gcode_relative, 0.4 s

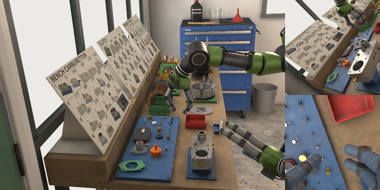R 495 -242 99, 0 0 -100, -91 41 0, 31, tips 0 -24 146, 12 25 147, -12 23 147. L 380 136 163, 56 -83 6, -51 -40 -76, 126, tips 0 75 145, 12 -74 147, -12 -74 147. Base. Camera 622 869 608, 1 -93 -37, -100 1 -6

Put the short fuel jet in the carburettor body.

T1 G91 G1 X8.7 Y-17.8 Z-8.2 A0.1 B0.2 C-5.0 S16.2
T1 M100 (thumb) 0.0 1.9 -0.1
T1 M100 (index) 0.0 -1.4 -0.1
T1 M100 (middle) 0.0 -1.4 -0.1
